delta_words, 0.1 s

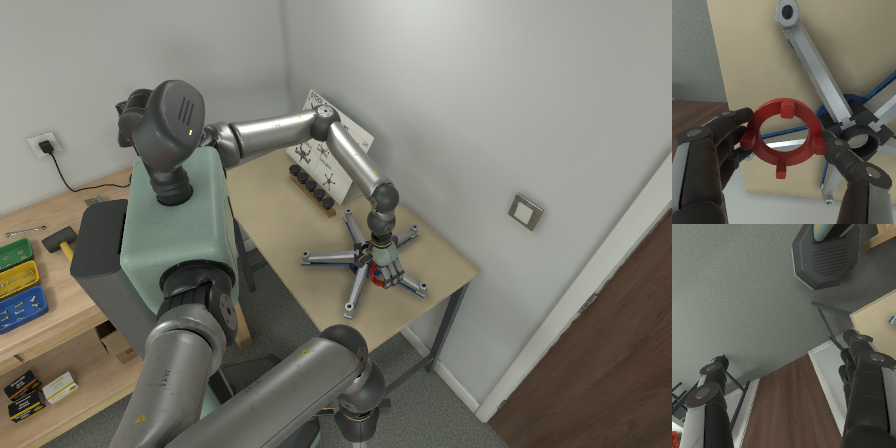R 29 838 230, 0 100 0, -13 0 99, 126, tips 0 -75 145, 23 74 147, 0 74 147, -23 74 147. L 137 1040 738, 9 100 -1, -54 5 84, 81, tips 0 50 145, 23 -42 146, 0 -49 147, -23 -44 146. Base. Camera 1165, 0 74 67, 100 1 0

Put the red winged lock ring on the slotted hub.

R right 0 tipaway 0 L left 13 up 1 away 44 tipnear 1 ccw 11 close 15t500465494i500520497m500525497r500521497 B500500500
